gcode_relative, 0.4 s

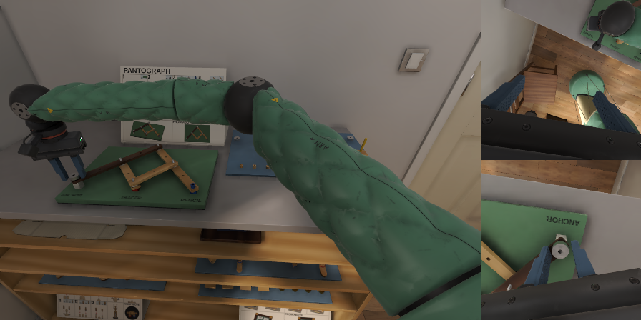R 702 411 66, 0 0 -100, -20 98 0, 34. L 548 543 485, 0 0 -100, 0 -100 0, 110. Base. Head -6 34. Camera 149 -2 465, 82 -10 -57, -11 -99 1

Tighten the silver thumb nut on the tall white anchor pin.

T1 G91 G1 X0.3 Y0.3 Z-0.1 A0.1 B0.3 C17.7 S33.3
